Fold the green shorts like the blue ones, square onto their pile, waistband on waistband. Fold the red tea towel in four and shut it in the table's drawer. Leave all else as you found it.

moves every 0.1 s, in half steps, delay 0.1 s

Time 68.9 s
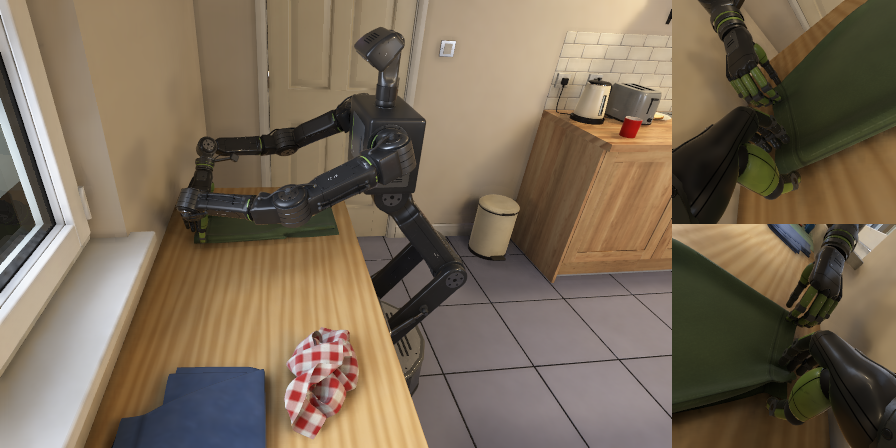C531 R399686577500599489501489401046t515516624i521577625m504577625r487578622l472579610e462641639 L405686537497599511528511405040t515481624i521426625m504425625r487424621l472423610e481629489

R504516499 L502516502
R502514500 L502514502
R502508500 L502508500
hold
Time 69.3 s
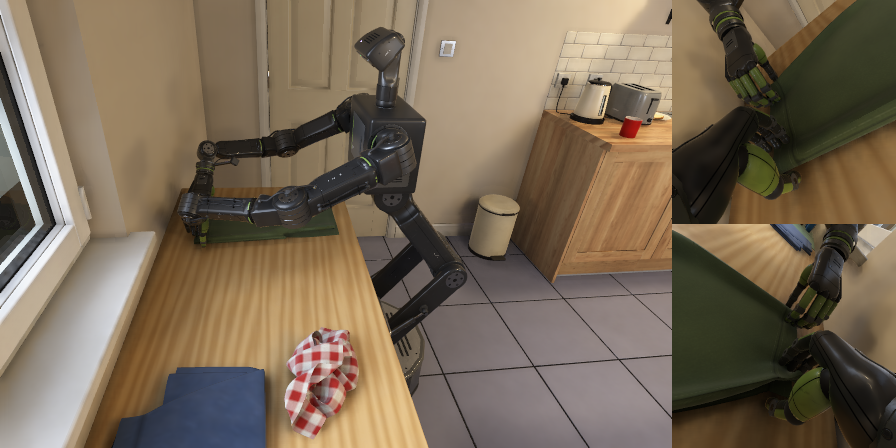C531 R399688577500599489501489401046t515516624i521577625m504577625r487578622l472579610e462642638 L405688537497599511528511405040t515480624i521426625m504425625r487424621l472423610e481630491

hold
Rt500504500i500498500m500499500r500494500l500494500 Lt500497500i500502500m500501500r500506500l500506500
R502508498t500512499i500494499m500497499 L502506502t501488498i500506499m500503499
R503508496t501525495i500487498m500493499 L501506504t502476494i499512497m500506498
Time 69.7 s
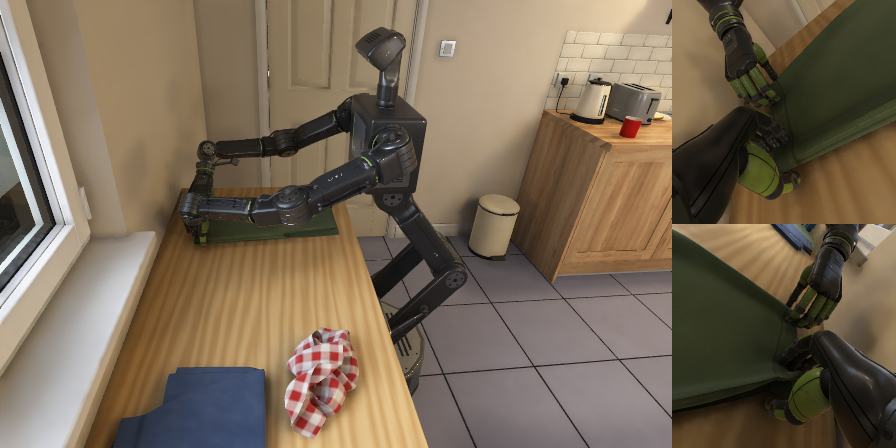C531 R399688577500599490501490401045t515516624i521577625m504577625r487575622l472576610e462642638 L405688537497599510528511405039t515480624i521427625m504426625r487427621l472426610e481630491

R503508496t502529493i499485497m500492498r500497500l501498500 Lt502472492i499515497m500508498r500503500l501503500
R504506499t503532488i499480495m500488498r500496500l501496500 L502502500t503469487i499520495m501511498r500503500l501503500
R504506501t503524490i499480495m500489498r500494500l500494500 L504502501t502477490i500518495m501510498r500505500l500505500
Rt501511496i500486497m500491499r500494500l500493500 L504502501t502486494m500509498r500506500l500506500
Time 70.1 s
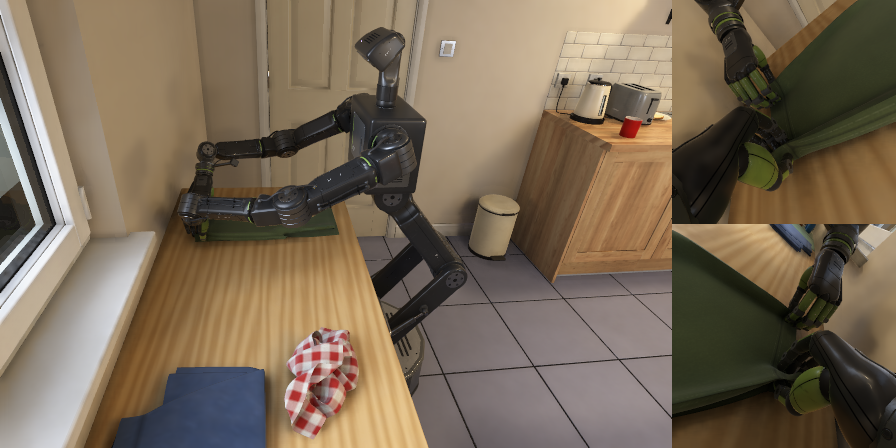C531 R399688575500599489501489401001t517549616i520563623m504567623r487569622l473571610e462642637 L404689538497599511528512405002t517452617i520437624m504434623r487432621l473430610e481631492

R502504502t500502500i500490498r500494500l500494500 L502504500t501492497i500514496m500507499r500506500l500506500
Rt500499502i500492499m500494500r500494500l500495500 Lt500496499i500512497r500505500l500505500
R502506500t499496503i500494499r500495500l500496500 L502504500t500498500i499511497m500506499r500504500l500504500
Rt499494503i500496499m500496500r500496500l500496500 L502504502t499499501i499509498
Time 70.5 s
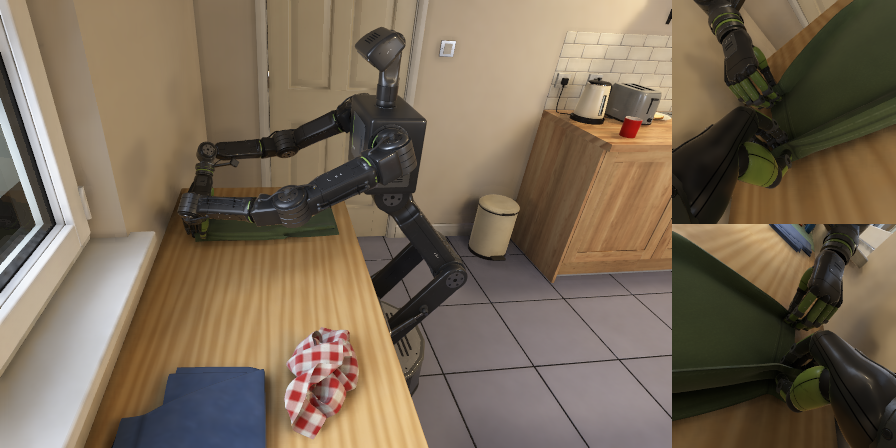C531 R399688575500599489501489401001t517547618i521561624m504564624r487562622l472564610e462642637 L404689538496599511528512405001t517453618i521438625m504436624r487439622l472437610e481630492

R502508500t499496502r500497500l500497500 Lt500497500i499510498r500502500l500502500
R502508500t500497501i500498500m500497500l500497500 L502504502t500492497i500511496m500506498r500502500
R502506500t500501500i500497500m500497500 Lt501487494i500513495m500507498r500502500l500502500
R502506500t501512495i500492498m500495499r500499500 L502506502t502484492i500515494m501508497r500502500
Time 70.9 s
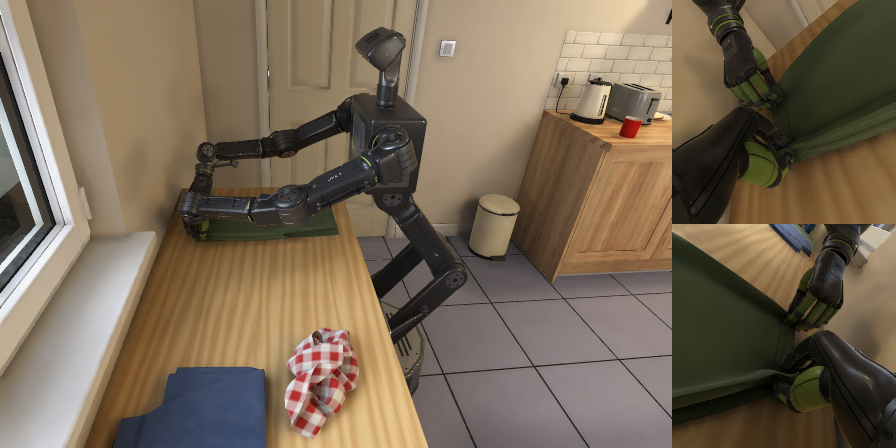C531 R399688574500599489501489401003t516541621i520558624m504561624r487558622l472560610e462642636 L404689539497599511528511405001t517455620i521440625m504438624r487442622l472440610e480630493

Rt503523489i500487495m501492497 Lt502480490i499518493m501509497
R502508500t504528485i499484493m501491496r500498500l500499500 L501504504t503477487i499520492m501510496
R502506498t504528484m501490496 Lt503476487i499521492m500511496r500501500l500501500
R504506499i499483492l500498500 L501506504t503476486i500522491
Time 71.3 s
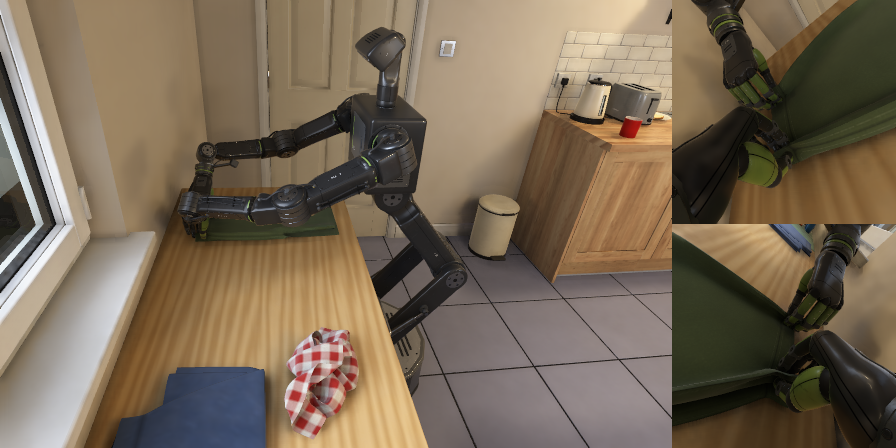C531 R399688573500599489501489401000t516543621i520557624m505559624r487557622l472559610e462642636 L404689540497599511528511405000t517454620i520439625m505439624r487443622l472441610e480630493

R503506496t505528484i500482492m500490496r500499500 Lt503475486m500511496r500502500
Ri501481492r500498500 L503506505i499523490l500502500
R503506496m500490496l500499500 L503506505t503474485m501512495
Rt505529484 Lr500502500
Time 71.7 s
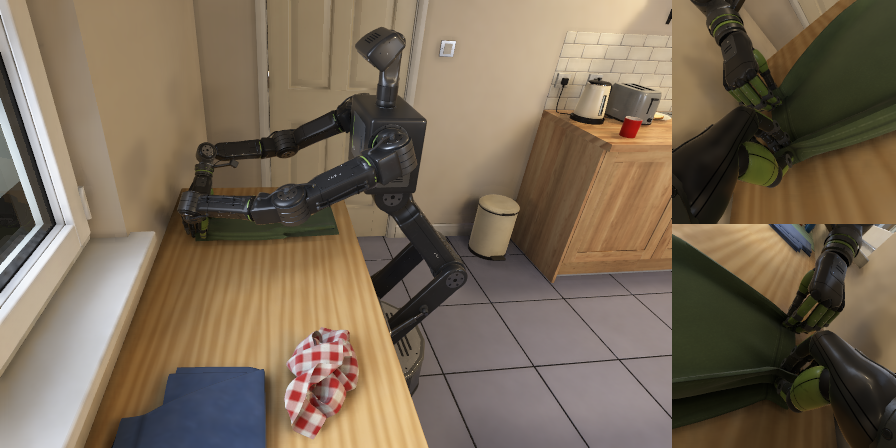C531 R399688573500599489501489401000t517543621i523557624m504559624r487555622l472557610e462641635 L403688540496599511528511405000t519454620i525440625m504440625r487445622l472443610e480630494

Rm500490496l500499500 Li494522491m500512495
Ri493483493r500499500l500498500
Rm501490497
Rt503526485r500498500 Lt502473485i498524490m501511495l500501500
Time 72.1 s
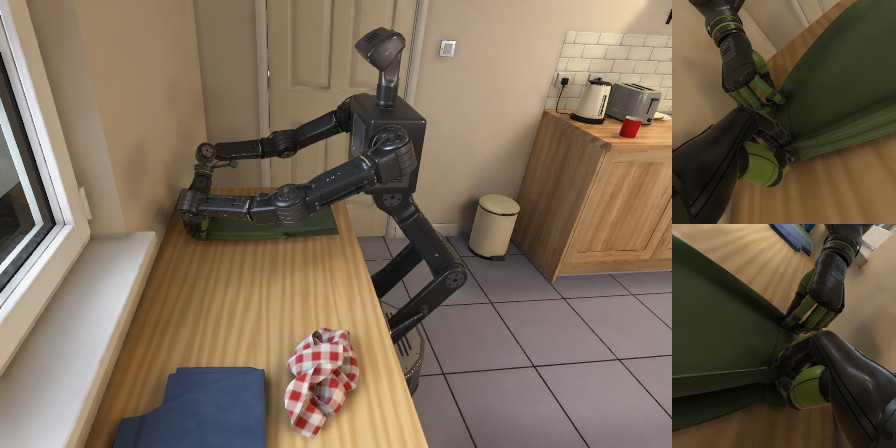C531 R399688572500599489501489401000t517547620i529554624m503556623r487554622l472555610e462641635 L404688541497599511528512405000t518454620i521439626m504442625r487446622l472444610e480630494

R504508503i491484493m501490496l501499500
Rt503527484m500490496r500498500l501498500 Li500525489r500501500
Rt504527484i492483492 Li503526489
Ri495480491 Lt503473484m500511495l500501500
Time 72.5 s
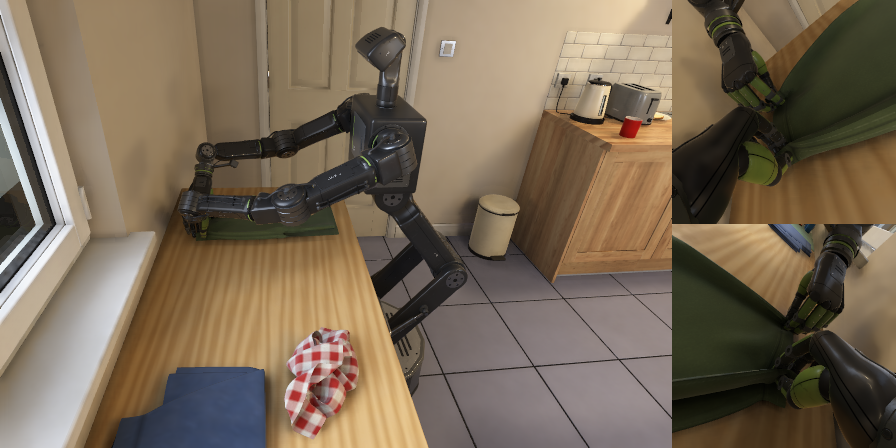C531 R399688572500599489501489401000t514548620i524555624m503556624r487552622l473554610e462641635 L404688541496599511528512405000t519453620i521438626m504442625r487447622l472445610e480630494

hold
Rt506527484m502489496r500499500
Ri498479490m502489495 Lr500501500
hold
Rt507528483i498478490m502488495l500499500
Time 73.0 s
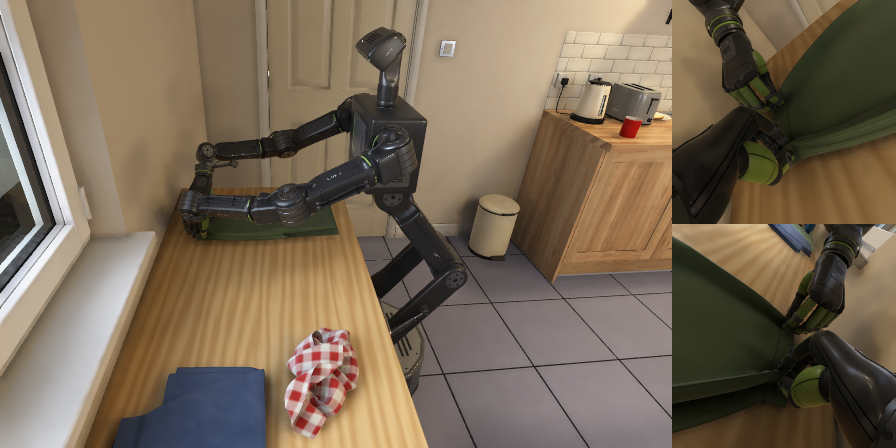C531 R399688572500599489501489401000t513548620i522555625m502556625r487550622l473552610e462641635 L404688541497599511528512405000t519453620i521438626m503443624r487448622l472446610e480630494

hold
hold
Rm503488495r500499500
Li498527489
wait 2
Lt500472483m502510495l501501500
Rt506527483i497479490
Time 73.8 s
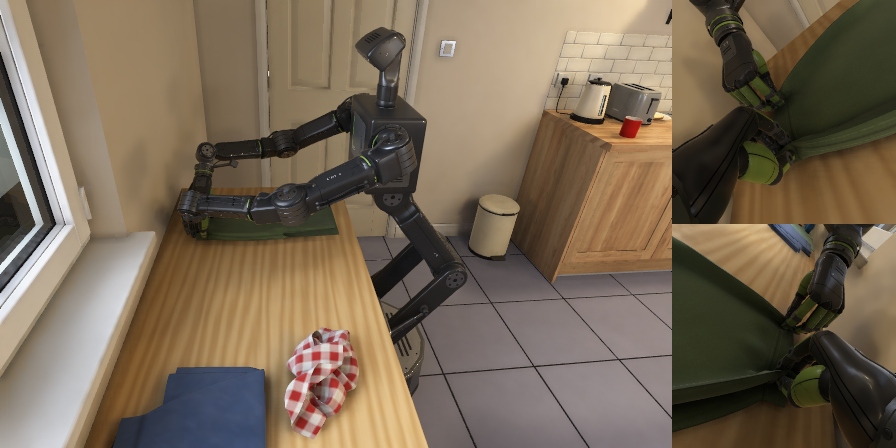C531 R399688572500599489501489401000t514548621i522555625m504556625r487549622l473552610e462641635 L403688541496599511528512405000t521454620i523439626m503444624r487448622l472446610e480630494

R503508505t504517492i497485494m501492497r500502500l499502500
R503508507t502498500i498497498m501499499r500508500l500505500
R503508507t501487504i499503500m501503500r500510500l500507500
R503508507t502483504i499506500m501506500r500510500l500508500
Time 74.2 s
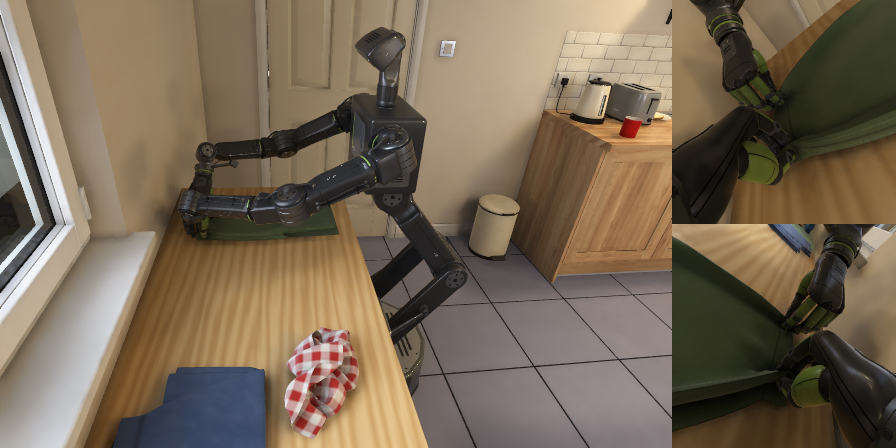C531 R399688573500599489501489401000t513544621i522557625m504557625r487556622l473556610e462642635 L403688541496599511528512405000t521454620i523439626m505444624r487448622l473447610e480630494

R503506509504500501500t502483503i499506500m501506500l500506500
Rt501485501i499508500m500508500r500506500l500507500
R503504507t501487501i499507500m500508501l500506500
R503502507t501487501i499508500m500509501r500505500l500506500
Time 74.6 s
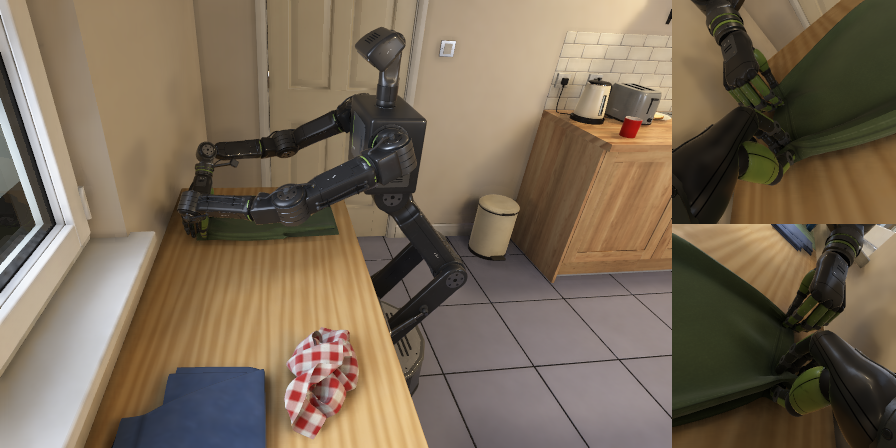C531 R399688574500600490501490400021t515528624i521564625m504564624r487564622l472565610e462642636 L403688540496599511528512405000t521454620i523439626m505444624r487448622l473447610e480630494

R503502507502500498500i499507501
Rm500506501
Rt500502499i500501500m500502500r500498500l500498500
R504502503498500500500t500521495i500493498m500496499r500497500
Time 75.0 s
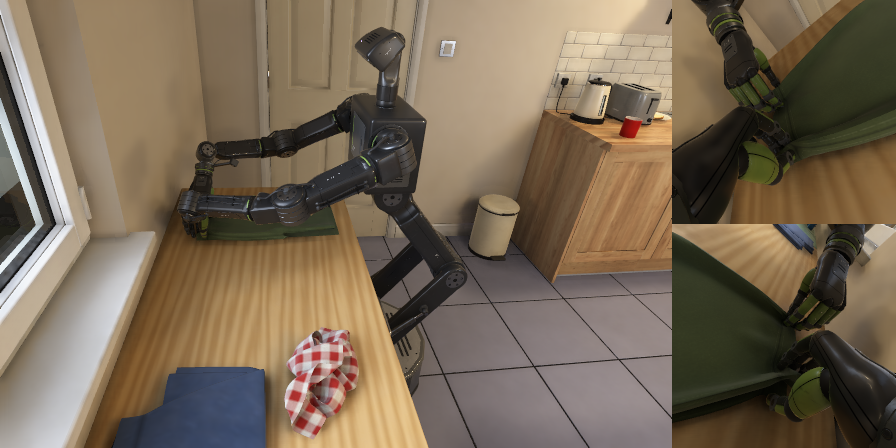C531 R399688574500600491501491400034t516521625i520570625m504570625r487567622l472568610e462641636 L403688541496599511528512405000t521454620i523439626m505444624r487448622l473447610e480630494

R504502503490500500500t502536489i500485496m500491498
R503502505484500501500t504540483i500479494m500489497
R501504506482500501500t503525488i500484495r500499500
R501502506482500499500t501510496i499489497m501495499r500497500l500497500
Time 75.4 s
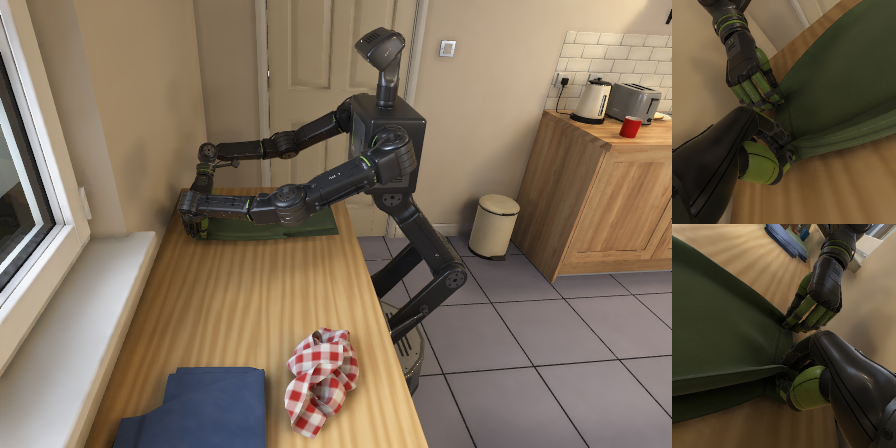C531 R399688575500598480501480402000t517550617i521562624m504561623r487564622l472566610e463644638 L403688541496599511528512405000t521454620i523439626m505444624r487448622l473447610e480630494

Rt500502500i499492498m501497500r500496500l500496500
Rt499496503i499495499m500499501
Rt499494504i500496500m500499501r500497500l500497500
Rt499492504i500498500m500500501
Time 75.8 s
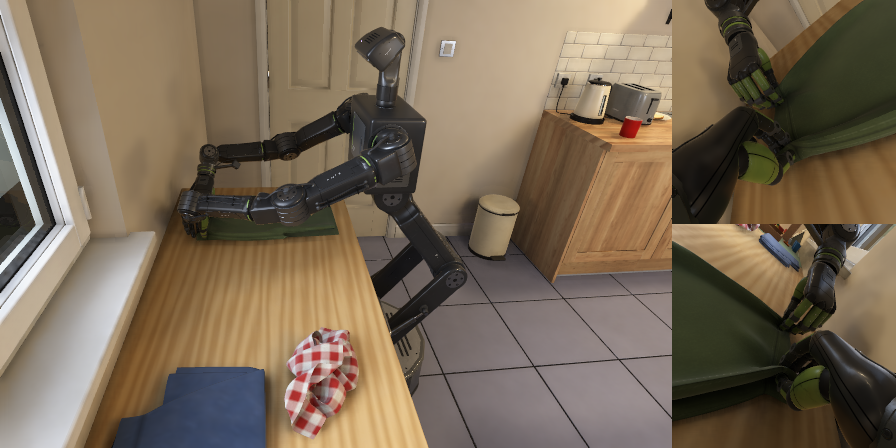C531 R399688575500597476501476403001t516545620i521562624m504561624r487560622l472562610e464645638 L403688540496599511528512405000t521454620i523439626m505444624r487448622l473447610e480630494

Rt499493503r500498500l500498500
Ri500499500m500500501r500498500l500498500
Rt499494502
Ri500500501
Rr500499500l500499500
Rr500499500
Rl500499500
Rt499494502r500499500
hold
R502498500504500501500t499492502i500502500m500502500r500503500l500503500
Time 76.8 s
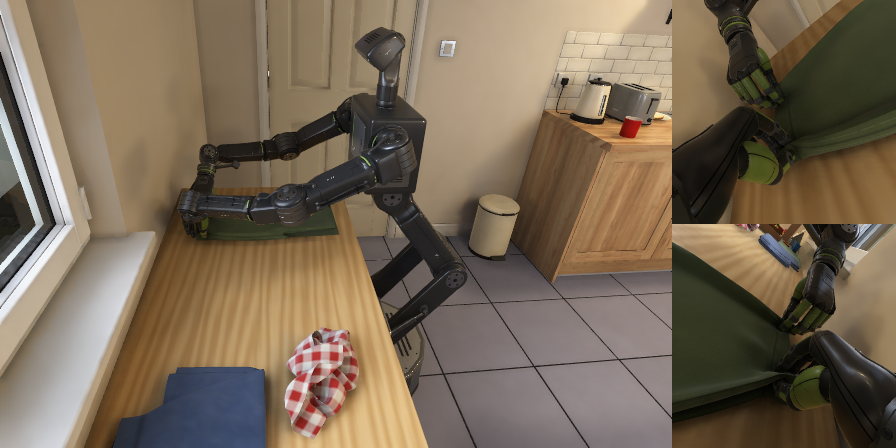C531 R399688574500597476501476403004t516541622i521561625m504560625r487556622l472558610e464645638 L403688540496599511528512405000t521454620i523439626m505444624r487448622l473447610e480630494

R502492498508500499500t500488502i500505500m500505500r500508500l500507500
R502490498510500500500t500486502i500506500m500507500r500511500l501509500
R502488498510500502500t500488501i500505500m500506500r500509500l501508500
Rt500492500i500504500m500505500l500506500
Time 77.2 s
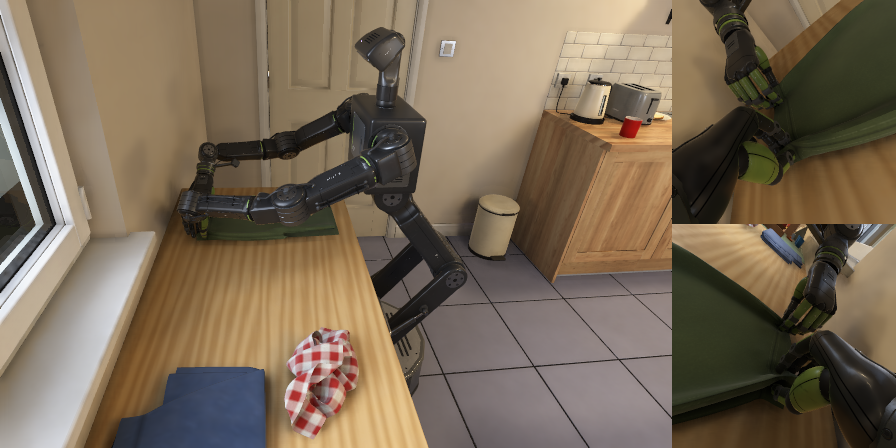C531 R399687574500598481501481402020t515530624i521566625m504565625r487565622l472566610e463643638 L403688540496599511528512405000t521454620i523439626m505444624r487448622l473447610e480630494

hold
Rt500499500m501502501
Rt500501500i499500500
Rt500506499i499498499m500499500r500496500l500496500
Rt501513498i499494499m500497499
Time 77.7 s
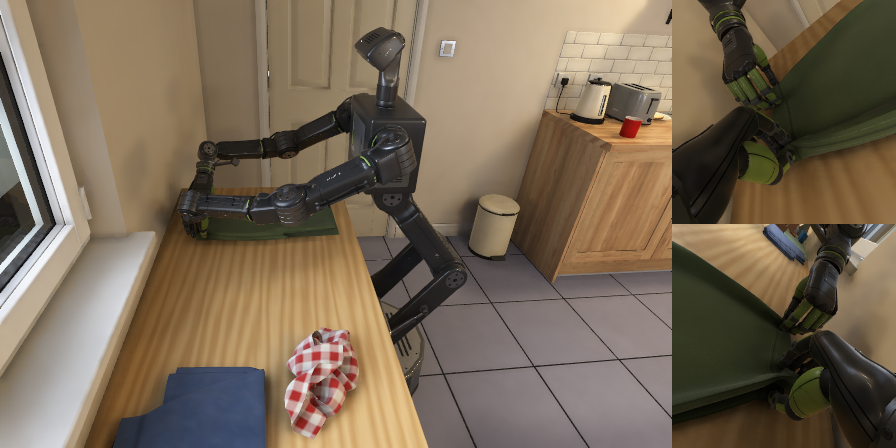C531 R399686574500598483501483402029t515525624i521569625m504569626r487568622l472570610e463643638 L403688540496599511528512405000t521454620i523439626m505444624r487448622l473447610e480630494

Rt501517495i500491498m500496498
Rm500497499r500498500l500498500
Rt499490502i500504501m500501501r500504500l500504500
Rt499486504i500507502m500503502
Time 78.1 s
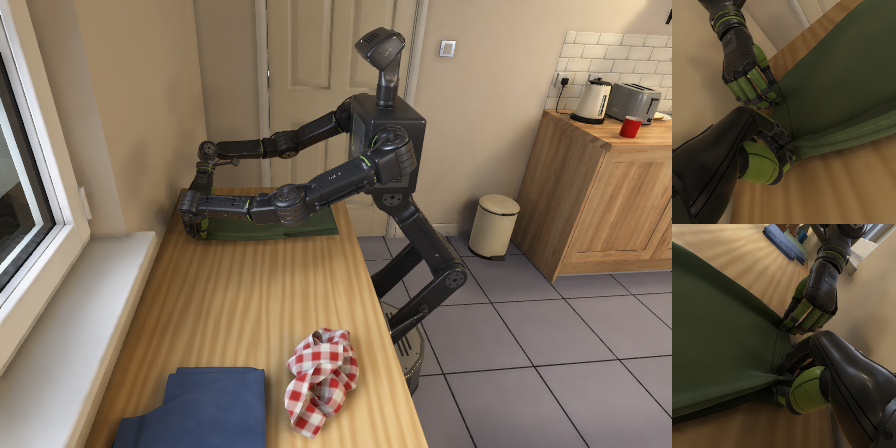C531 R399686574500598483501483402007t516541620i521561624m504565624r487564622l472566610e463643638 L403688540496599511528512405000t521454620i523439626m505444624r487448622l473447610e480630494

Ri500508502
Rm500502501
Ri501500500m500500499
Ri500498499m500500499
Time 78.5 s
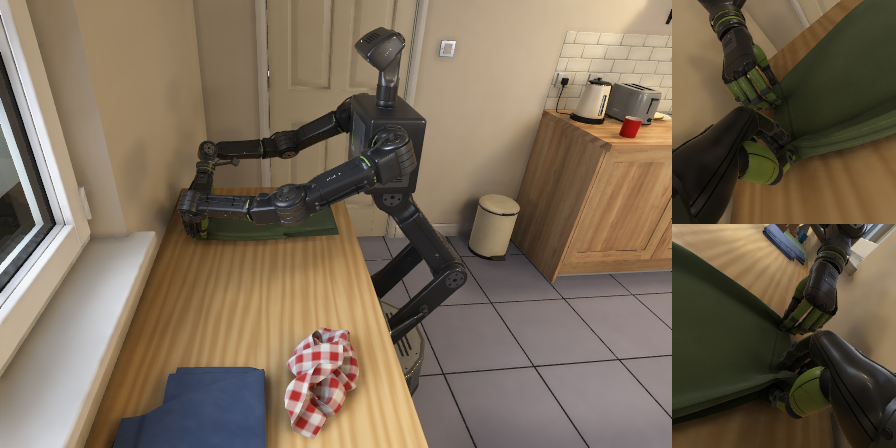C531 R399686574500598483501483402026t515527624i521568625m504568625r487568622l472570610e463643638 L403688540496599511528512405000t521454620i523439626m505444624r487448622l473447610e480630494

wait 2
R502500500
R502504498502500498500
R502506498504500499500
R502506500
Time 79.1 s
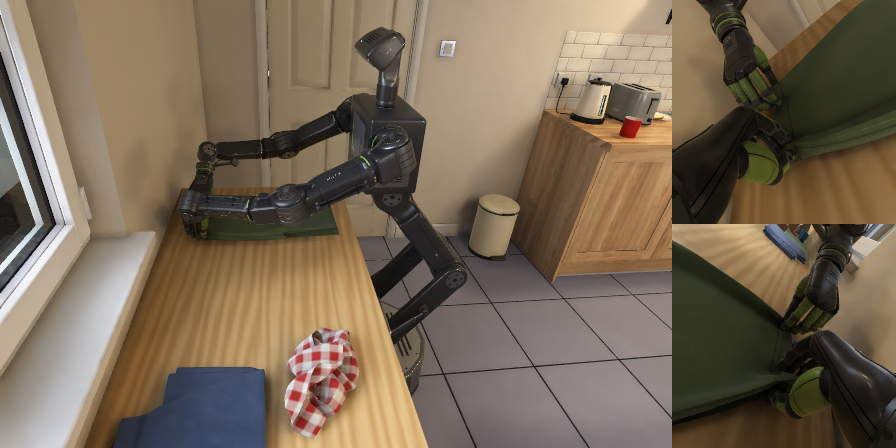C531 R399687574500599484501484401026t515527624i521567625m504568625r487568622l472570610e463643637 L403688540496599511528512405000t521454620i523439626m505444624r487448622l473447610e480630494

R504506501502500500500
R504508501504500501500
hold
Ri500500501
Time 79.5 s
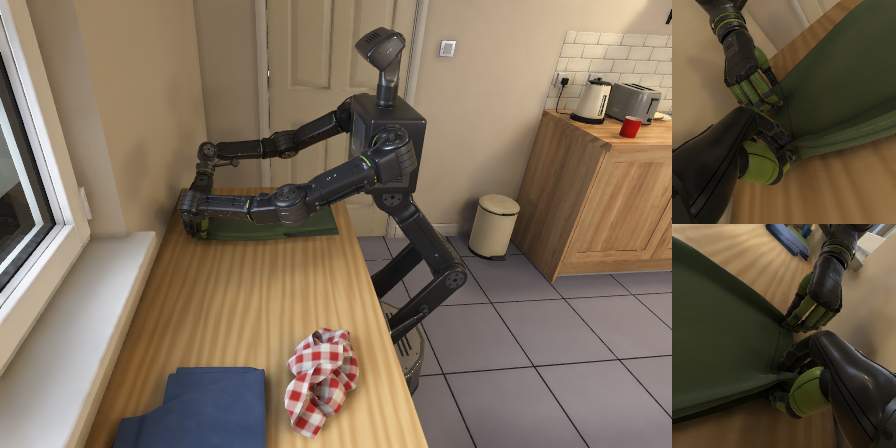C531 R399688574500599486501486401025t515527624i521567625m504568625r487568622l472570610e462643637 L403688540496599511528512405000t521454620i523439626m505444624r487448622l473447610e480630494

Rt500498501
hold
Ri500499500r500497500l500497500
R502508500496500499500t501510497i500493498m500497499r500493500l500493500
R502508498494500499500t502521493i500487496m500494498
R504508499492500499500t503533486i499481493m500491497
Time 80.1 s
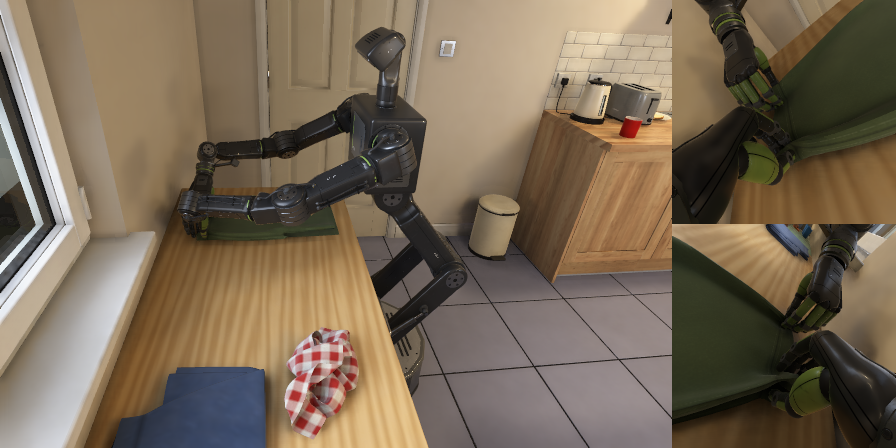C531 R399688574500599485501485401018t516532623i521564625m504566624r487564622l472566610e463643637 L403688540496599511528512405000t521454620i523439626m505444624r487448622l473447610e480630494

R505504497492500499500t504531484i499482493m500491497
R502504498492500501500t503524487i499483494m500493498r500498500l500498500
R503504496492500501500t504524487m501493498
R505502497492500499500t504524487i500481493m501492498r500497500l500497500
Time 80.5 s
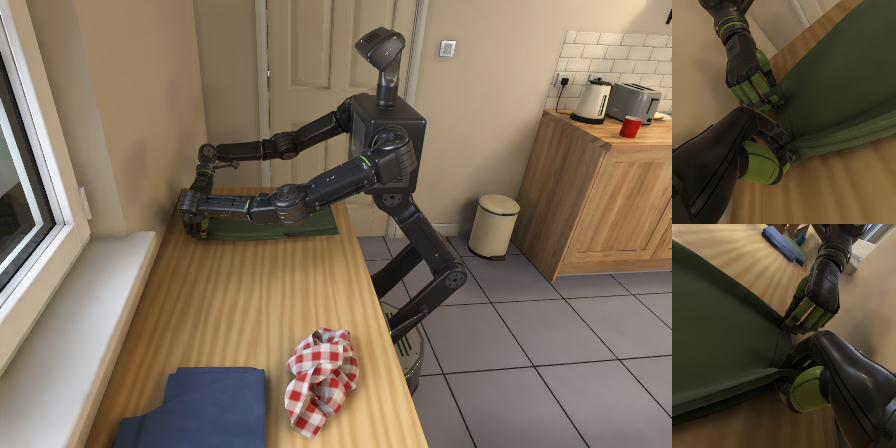C531 R399688573500598479501479402001t516544620i520559624m504561623r487560622l472562610e463644637 L403688541496599511528512405000t521454620i523439626m505444624r487448622l473447610e480630494

R505504497492500499500t504526486i499480492m501491497r500497500l501497500
R505504497490500500500m500491497r500497500l501497500
R505504497490500500500t503527485i498479491m500491497r500497500l500497500
R503504496494500499500i502478491
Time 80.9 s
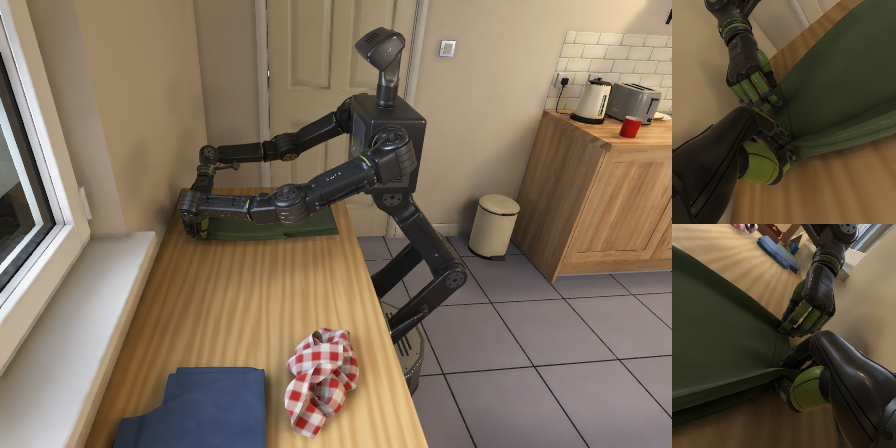C531 R399688572500596472501472404001t514544620i517559624m504560624r487557622l473559610e464646637 L403688541496599511528512405000t521454620i523439626m505444624r487448622l473447610e480630494

R503502494496500499500m501491497
R503502496t506528484m501490496r500499500
R502502498498500500500i502477491r500499500l500499500
Rr500498500
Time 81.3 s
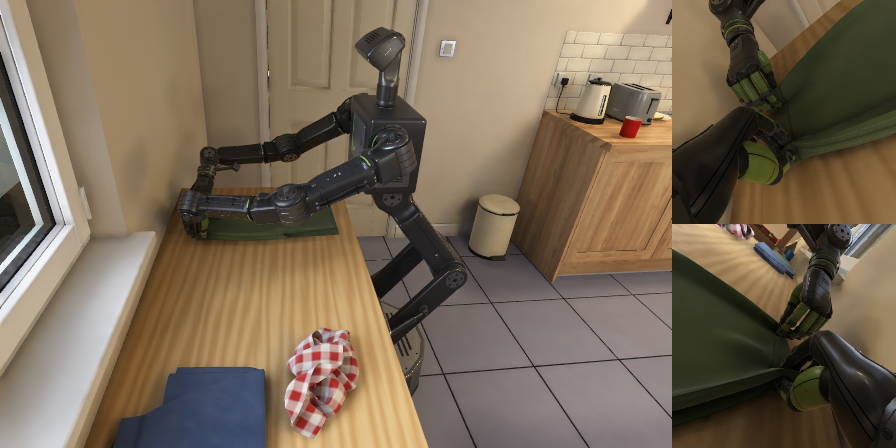C531 R399688572500595469501469405000t516544621i519559625m504560624r487555622l472557610e464646637 L403688541496599511528512405000t521454620i523439626m505444624r487448622l473447610e480630494

Rt504529484m500489496l500499500
R504504499i499477490l501499500
Rt504530483r500499500l501498500
Ri499476489m501488495r500498500
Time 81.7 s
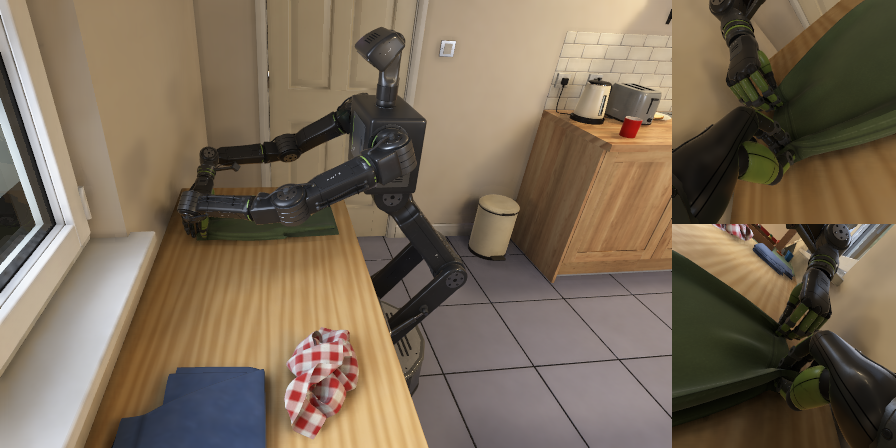C531 R399688572500595469501469405000t515544621i519559626m503560625r487554622l473556610e464646637 L403688541496599511528512405000t521454620i523439626m505444624r487448622l473447610e480630494

Ri500475489
hold
Rt505530482
Rt504531482m500487494l500499500
hold
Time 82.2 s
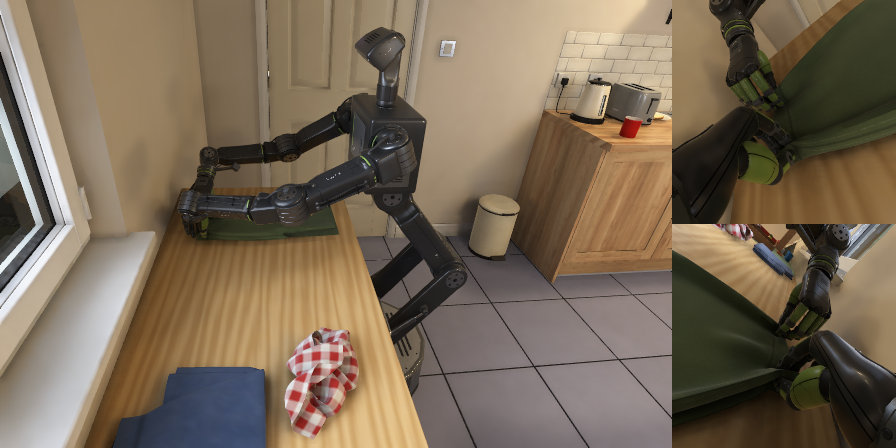C531 R399688572500595469501469405000t517544621i522558626m504559625r487552622l473554610e464646637 L403688540496599511528512405000t521454620i523439626m505444624r487448622l473447610e480630494

hold
hold
R506496499502500502500 L506498499498500502500
R508486499503500507500 L508488499497500508500
R508474499504502513500i497475489r500499500e505506529 L510474502496500512500e512488465
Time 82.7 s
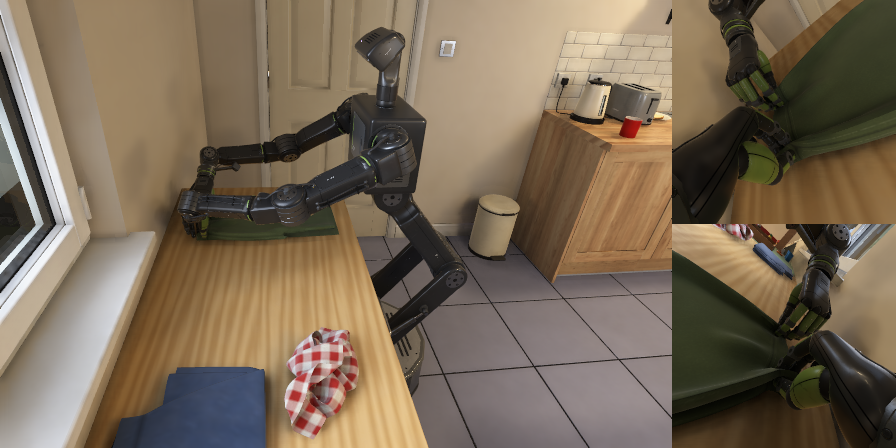C531 R399687572499595470502470405000t517545621i522559626m503557625r487552622l473553610e465647638 L403688540495599510528511405000t521453620i524439627m505444624r487448622l473447610e481630491

R508462499503502517500t504531482 L510462502497500516500e513482459
R510458500503500517500l500499500 L510456502497500518500r500501500
R510460500503500517500i497474488m502490495 L510458500497500516500
R508460499503500517500t504531481m502489495r500499500 L508456499499500516500
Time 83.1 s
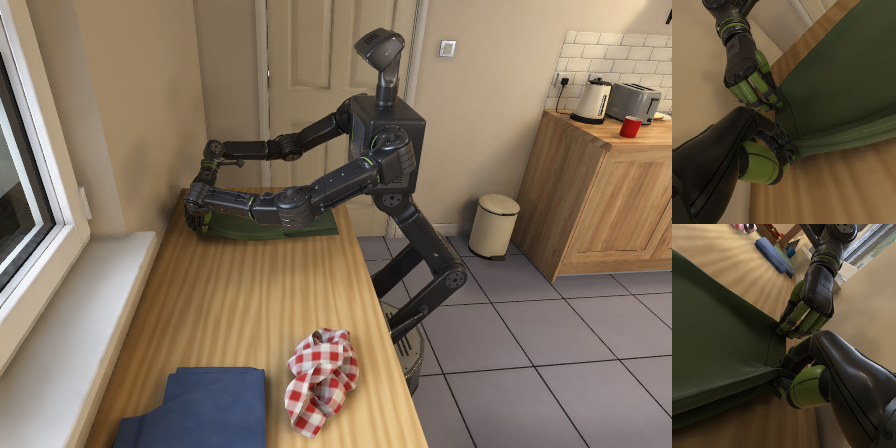C531 R400680572487595473504473404000t517546622i522559626m503556624r487551622l473553610e467648646 L405680541483598508527512404000t521453620i524438627m505444624r487449622l473447610e484626482

R508462499503500517500i497473488 L508460501499500516500
R506466499504502513500 L506468501498500514500
R504476499503502509500l500499500 L506476501498500510500
R502488500t503532481
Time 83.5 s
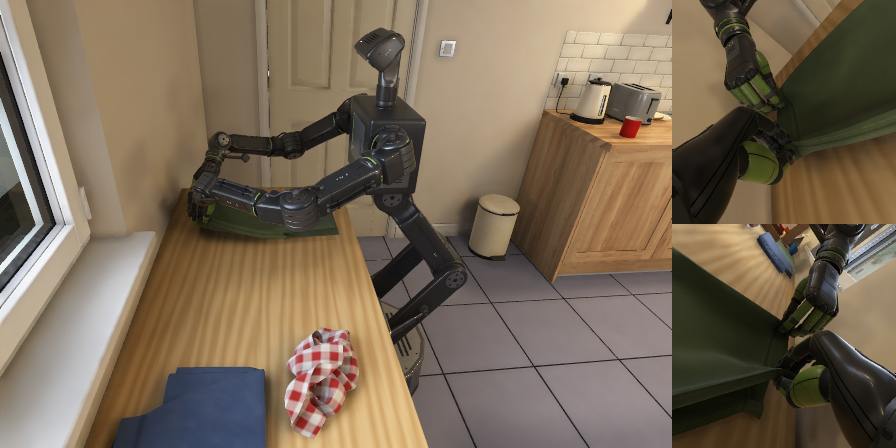C531 R401673572476594475506476403000t517545622i522559627m505556625r487550622l473552610e467647649 L405673541473596507525514404000t521453620i524438627m505444624r487449622l473447610e487624477

R502496500
Rm500489495
hold
L502496500
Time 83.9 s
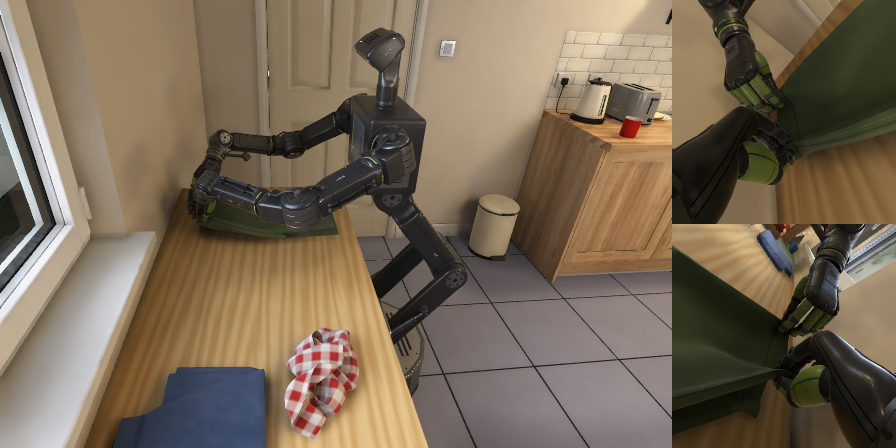C531 R401672572476594475506476403000t517545622i522559627m504556625r487550622l473552610e467647649 L405672541472596507525514404000t521453620i524438627m505444624r487449622l473447610e487624477

Rt504532480i497473487r500499500
R501508496505498495500
R500520490510498487500
R498526488513500484500
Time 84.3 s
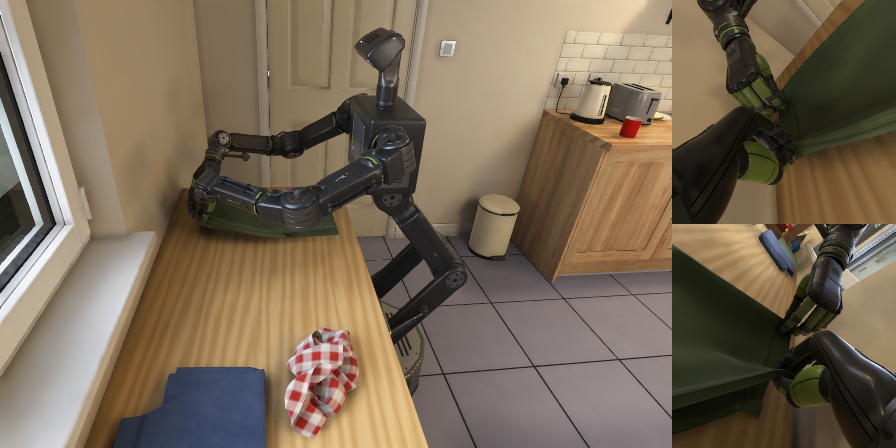C531 R401675571480596479506480402000t517545622i522559627m503556625r487549622l473552610e466646646 L405672541472596507525514404000t521453620i524438627m505444624r487449622l473447610e487624477

R498526489513500484500
R498524489513498484500
R498524489511498483500
R498526488511500483500
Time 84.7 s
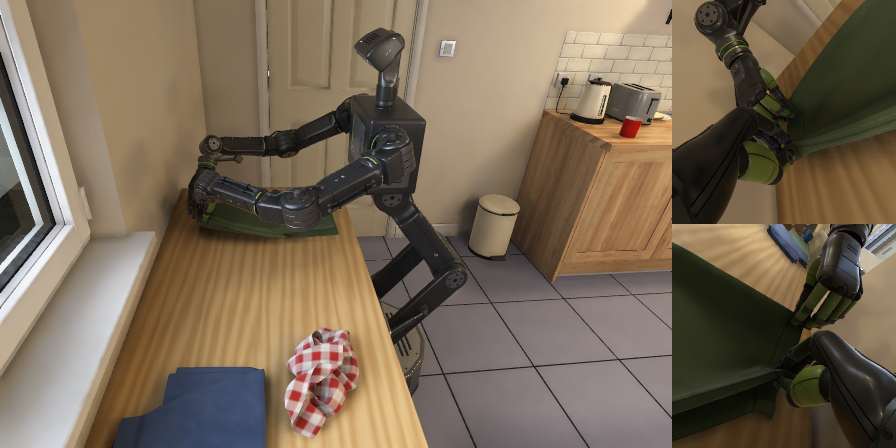C531 R400681568493599487505488401000t517545622i522559627m503555625r487549622l473552610e462642638 L405672541472596507525514404000t521453620i524438627m505444624r487449622l473447610e487624477

R500524490510500485500t504532481i497473488
R501512496508500491500t502523488i498478491m501492496r500502500l500502500
R501502504t499504498i498491496m501500499r500508500l499508500
R503498509t498490502i497501498m500504500r501507499l499510500
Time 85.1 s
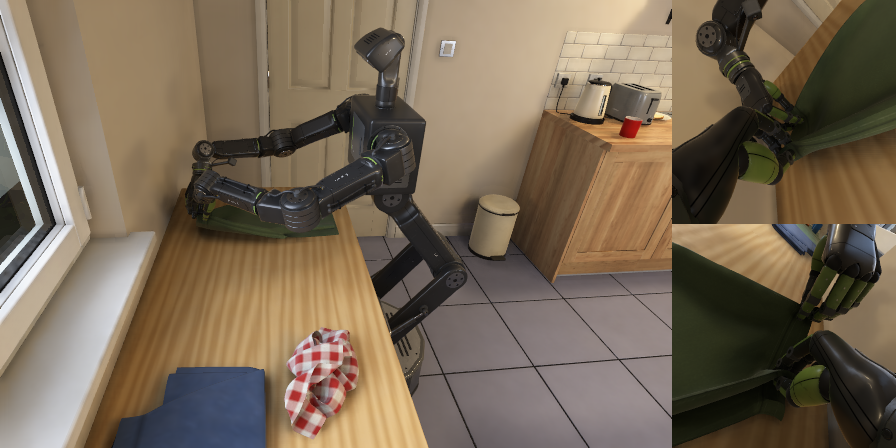C531 R400685567501600493504493400000t517545622i526556626m504556625r487551622l472554610e460639632 L405672541472596507525514404000t521453620i524438627m505444624r487449622l473447610e487624477

R502498511t498487502i495503499m500505500r500508499l500507500
R503498509t499483502i497507499m500508500r500509500l500507500
R503498507i499507500l501506500
R503498507i500506500m500506500r500507501l500507500
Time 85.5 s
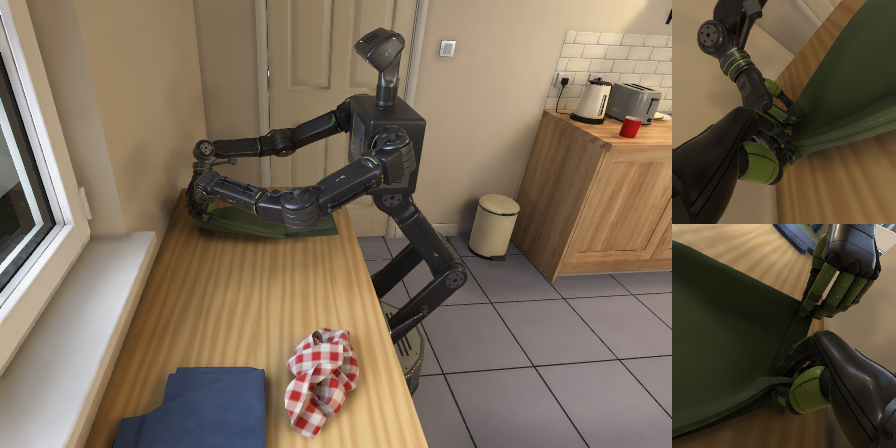C531 R400685569501600493504493400019t514529624i520563625m504564625r487562621l472564610e460640633 L405672541472596507525514404000t521453620i524438627m505444624r487449622l473447610e487624477

R503498507t501495500i501506500m500505500r500507500l500507500
R503498509
R501498508t500495500i500506500m500505500r500506500l500506500
R501498508t500496500r500504500
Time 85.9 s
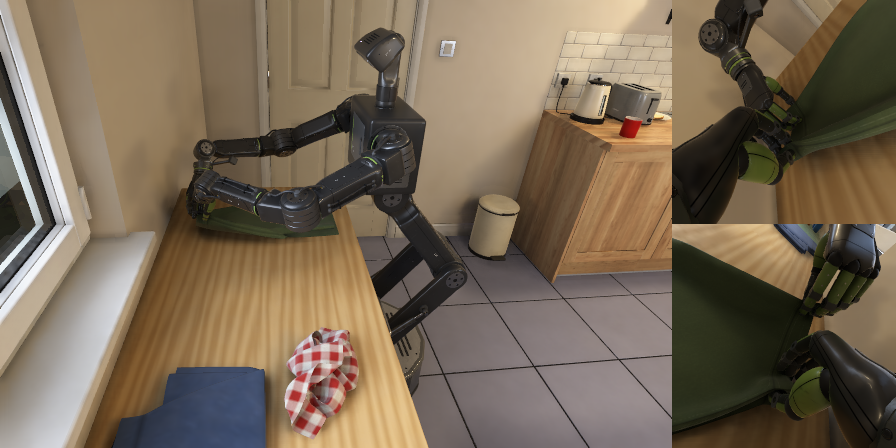C531 R400685571501600493504493400030t515524624i521569625m504569625r487570622l472571610e461640634 L405672541472596507525514404000t521453620i524438627m505444624r487449622l473447610e487624477

R503498507t500494500i500506500m500506500r500506500l500506500
R503498507t500496500
R503498509t500494500i500505500m500506500r500506500l500506500
R503498509
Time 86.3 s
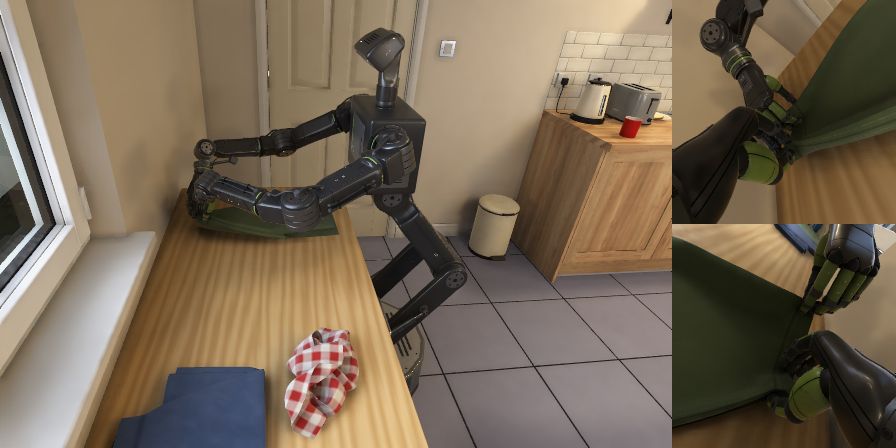C531 R400685572500600493504493400042t515519624i521575625m504575625r487576622l472578610e461640635 L405672541472596507525514404000t521453620i524438627m505444624r487449622l473447610e487624477

R501498506t500494500i500505500m500506500r500505500l500506499
R501496506r500504500
R503496507
R503498505498500500500
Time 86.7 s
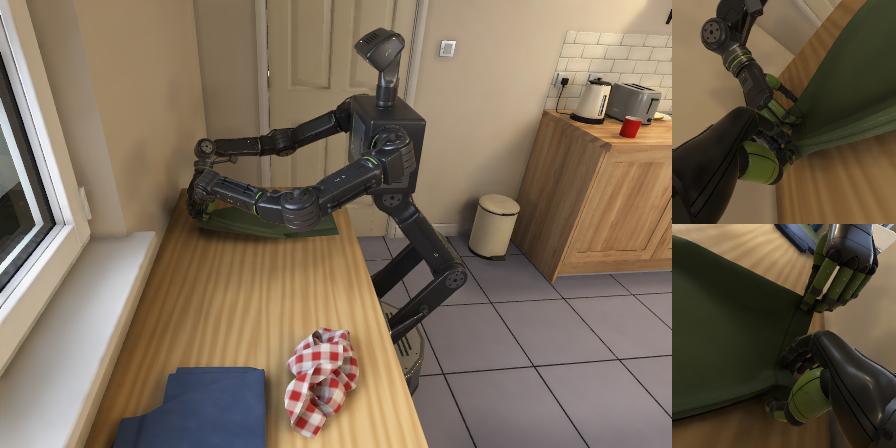C531 R400685573500600493504493400052t515513624i521580625m504581625r487581622l472584609e461640636 L405672541472596507525514404000t521453620i524438627m505444624r487449622l473447610e487624477

R504500503496500499500
R502500502496500501500
R502500502496500501500
hold
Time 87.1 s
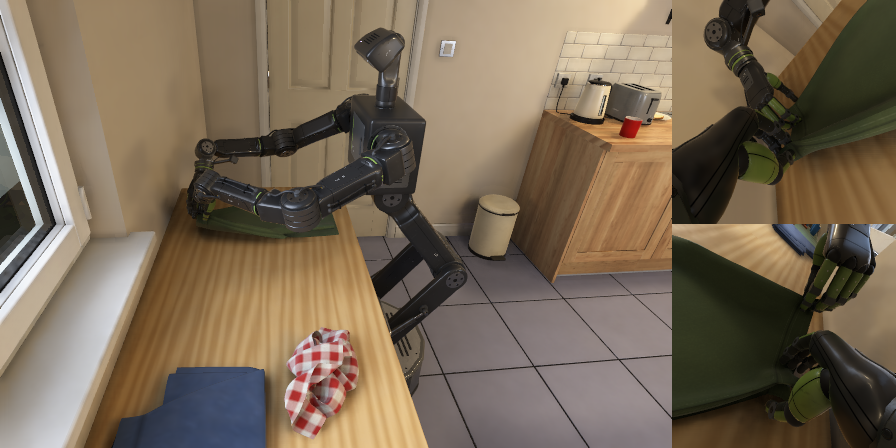C531 R400685574500599490504490401053t515513624i521580625m504581625r487581622l472584609e461641637 L405672541472596507525514404000t521453620i524438627m505444624r487449622l473447610e487624477

hold
hold
R502502498
R505508497
R505510495
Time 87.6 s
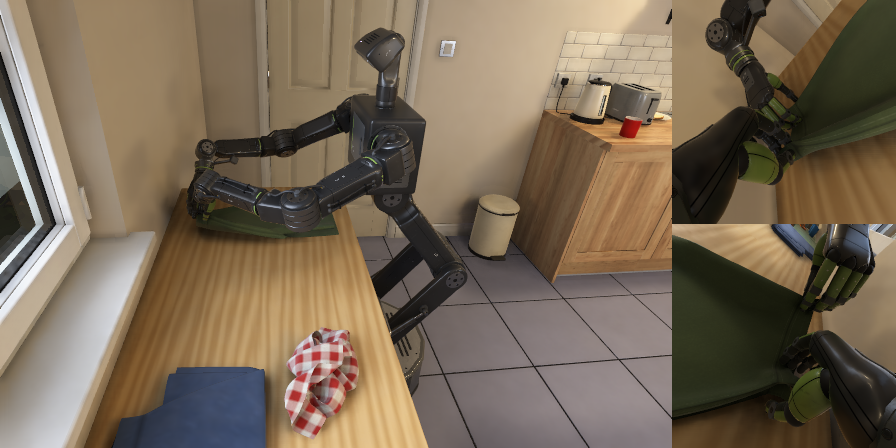C531 R400686573500599489504489401053t515513624i521580625m504581625r487581622l472584609e462642637 L405672541472596507525514404000t521453620i524438627m505444624r487449622l473447610e487624477

R503510496
R503510496
R505510497
Ri500501501m500500501 L502498500
